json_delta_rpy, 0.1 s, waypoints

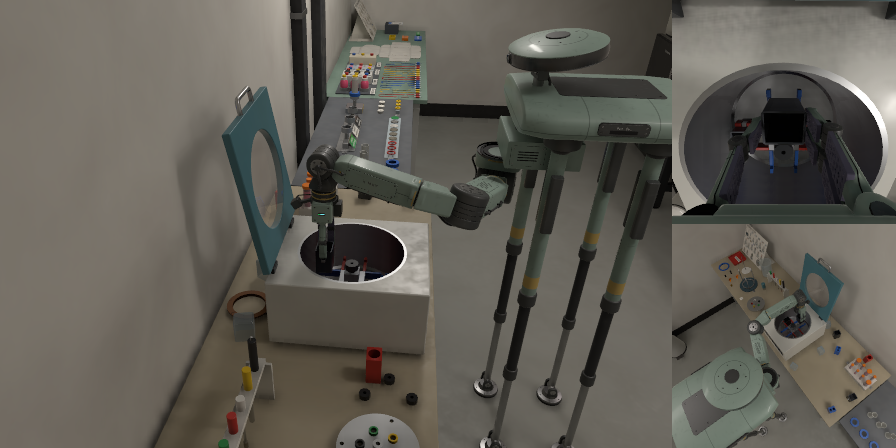R 697 299 210, 0 0 -100, 0 -100 0, 51. Base. Camera 501 1542 1036, 11 -85 -52, -99 -13 0

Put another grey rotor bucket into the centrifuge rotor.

{"arm": {"position": {"x": 10.0, "y": 1.5, "z": -19.2}, "grip": 0.33}, "base": {"forward": 0.3, "left": -0.6, "turn_left": 0.0}}
